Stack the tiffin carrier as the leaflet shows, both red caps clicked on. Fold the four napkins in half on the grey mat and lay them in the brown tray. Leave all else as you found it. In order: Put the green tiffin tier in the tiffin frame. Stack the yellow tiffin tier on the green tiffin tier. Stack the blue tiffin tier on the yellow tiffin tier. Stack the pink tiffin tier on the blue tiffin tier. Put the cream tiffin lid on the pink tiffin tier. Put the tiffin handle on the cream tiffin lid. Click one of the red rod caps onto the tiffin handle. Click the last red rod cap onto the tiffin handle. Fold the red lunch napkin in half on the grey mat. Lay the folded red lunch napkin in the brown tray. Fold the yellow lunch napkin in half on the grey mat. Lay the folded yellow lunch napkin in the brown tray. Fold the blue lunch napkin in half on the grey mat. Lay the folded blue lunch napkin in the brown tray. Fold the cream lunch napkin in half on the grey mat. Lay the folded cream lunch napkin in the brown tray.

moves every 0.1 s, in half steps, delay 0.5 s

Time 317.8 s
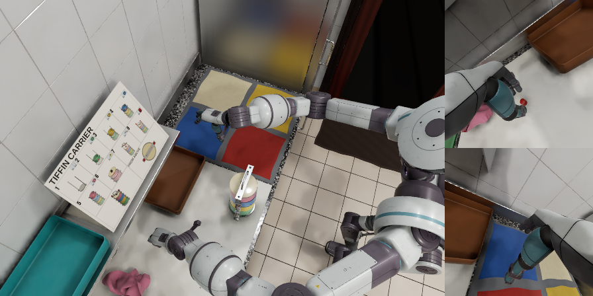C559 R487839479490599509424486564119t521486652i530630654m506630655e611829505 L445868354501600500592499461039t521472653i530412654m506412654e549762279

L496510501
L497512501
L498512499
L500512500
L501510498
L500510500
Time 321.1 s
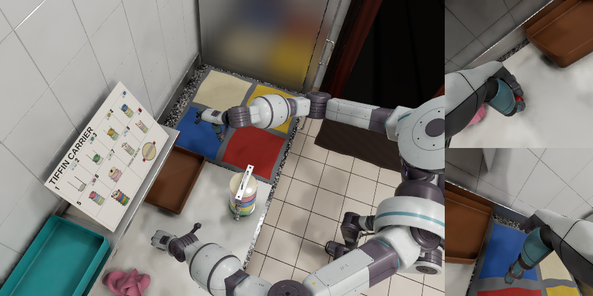C559 R487839479490599509424486564119t521486652i530630654m506630655e611829505 L445875354501600500592500461012t522459653i530426654m506428654e548764282

Lt501484495
Lt501489497i499508498m501505498
hold
hold
hold
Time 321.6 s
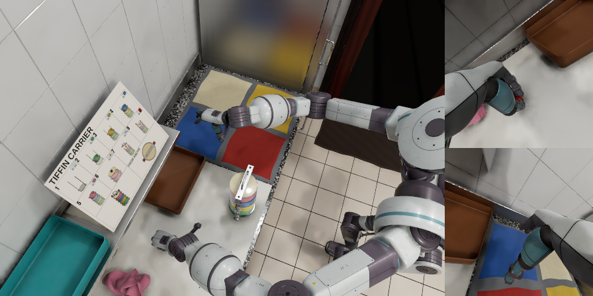C559 R487839479490599509424486564119t521486652i530630654m506630655e611829505 L445875354501600500592500461008t522457653i530428654m506429654e548764282

L500490500
L503476499
L503456499
L505444498
L507428498
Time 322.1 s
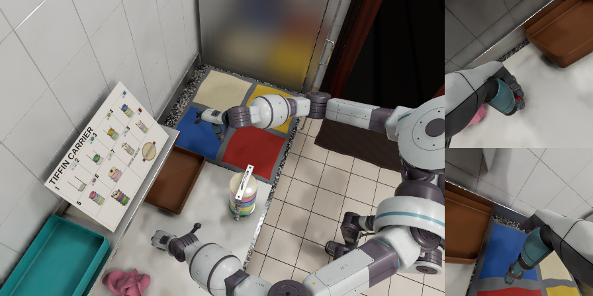C559 R487839479490599509424486564119t521486652i530630654m506630655e611829505 L445875354501600500592500461007t522457653i530429655m506429654e548764282

L511422498
L517418500t502488496i500508497
L523420502i500507497e523472472
L530424506t501489497e526476469
L535426510t501487496i499508497m500506498
